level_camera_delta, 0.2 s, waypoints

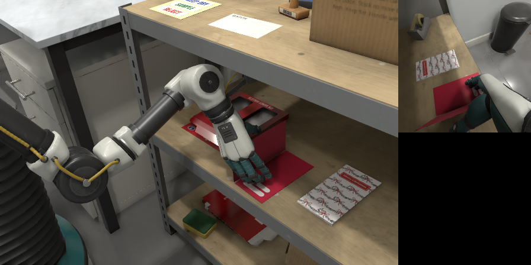R 96 561 687, 53 74 42, 5 46 -88, 96, tips 15 -12 123, 21 106 124, 4 106 125, -15 111 121, -28 104 102. Camera 619, -5 58 81, 100 9 0

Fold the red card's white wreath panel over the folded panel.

R516503482483478504500t500500500i500500500m500499500r501501499l500500500
